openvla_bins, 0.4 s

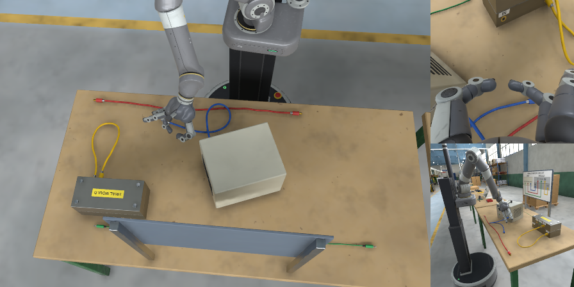R -164 -35 1586, -29 71 64, -81 -54 23, 22, tips 0 -24 158, 30 123 158, 0 22 160, -30 125 157. Base. Camera 2408, -3 -40 -91

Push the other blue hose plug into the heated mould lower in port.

119 116 134 135 142 184 37 128 128 128 128 128 128 128 128 128 128 128 128 128 128 128
